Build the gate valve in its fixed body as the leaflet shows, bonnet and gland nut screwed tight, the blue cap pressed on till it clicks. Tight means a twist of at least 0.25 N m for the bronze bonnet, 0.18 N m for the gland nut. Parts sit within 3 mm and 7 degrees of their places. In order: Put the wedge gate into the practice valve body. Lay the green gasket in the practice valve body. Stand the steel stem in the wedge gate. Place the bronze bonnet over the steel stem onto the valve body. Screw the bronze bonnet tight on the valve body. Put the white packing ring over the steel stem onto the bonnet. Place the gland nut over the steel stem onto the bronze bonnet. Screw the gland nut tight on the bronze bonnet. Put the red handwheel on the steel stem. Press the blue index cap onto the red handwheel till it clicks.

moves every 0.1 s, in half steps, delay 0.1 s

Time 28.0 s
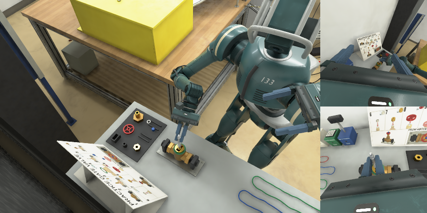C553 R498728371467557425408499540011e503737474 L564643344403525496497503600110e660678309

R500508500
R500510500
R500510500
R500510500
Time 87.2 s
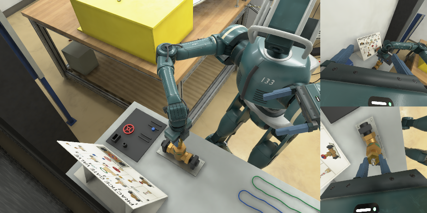C553 R499732373500600500580500560030e489675447 L564643344403525496497503600110e661678309

R496506501501540502512
hold
hold
R500500500500494500500
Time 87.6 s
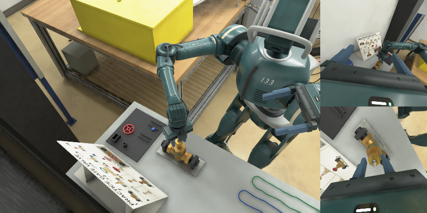C553 R499733373500600501590500545042e489675447 L564643344403525496497503600110e661678309

R500500500500454500500
R500500500500412500500
R500500500500392500500
R500500500500388500500
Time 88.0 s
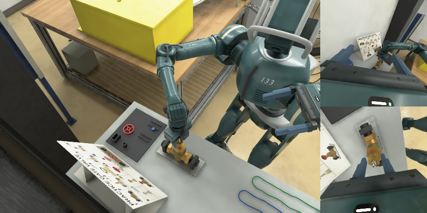C553 R499732373499600500555500584042e489676447 L564643344403525496497503600110e661678309

R500500500500386500500
R500500500500386500500
R500500500500386500500
R500500500500386500500
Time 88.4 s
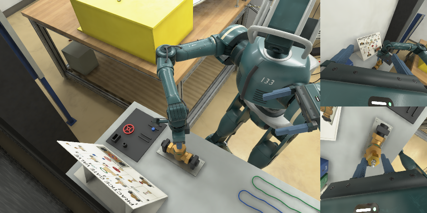C553 R499732373500600500474500597042e489678447 L564643344403525496497503600110e661678309

R500500500500388500500
R500500500500388500500
R500500500500386500500
R500500500500386500500
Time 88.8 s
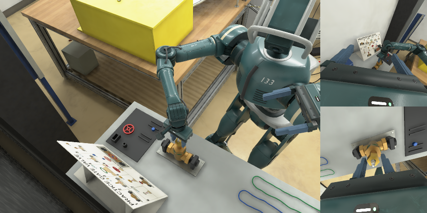C553 R499732373500600500416500555042e489679447 L564643344403525496497503600110e661678309

R500500500501388502500
R500500500501388502500
R500500500500386500500
R500500500500386500500
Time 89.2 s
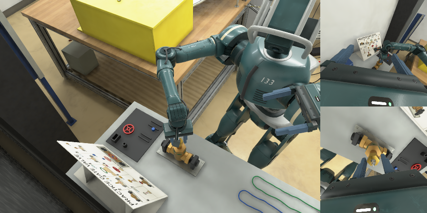C553 R499732373500600500403500475042e489680447 L564643344403525496497503600110e661678309

R500500500500388500500
R500500500500388500500
R500500500502386499500e501498497
R500500500502386499500
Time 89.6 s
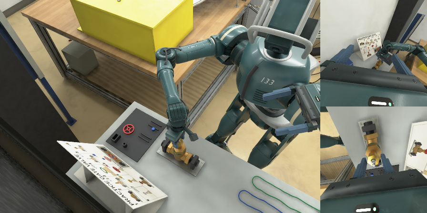C553 R499732373500600500453500411042e489681447 L564643344403525496497503600110e661678309

R500500500500386500500
R500502500500388500500
R500500500500388500500
R500500500500390500500
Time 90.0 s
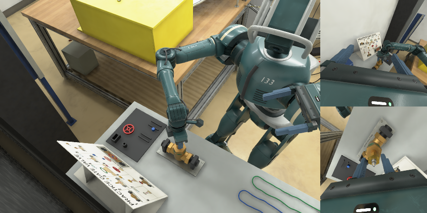C553 R499732373500600500544500410042e489681447 L564643344403525496497503600110e661678309

R500500500501408502500
R500500500501432502500
R500500500500462500500
hold
